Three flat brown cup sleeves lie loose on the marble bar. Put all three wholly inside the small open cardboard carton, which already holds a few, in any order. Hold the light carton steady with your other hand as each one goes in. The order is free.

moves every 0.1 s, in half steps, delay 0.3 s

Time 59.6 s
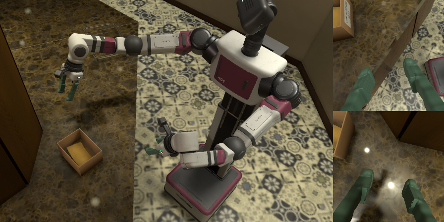C550 R413739465468589467429500570045e482706511 L507741408455580539565500576045e580728401

done
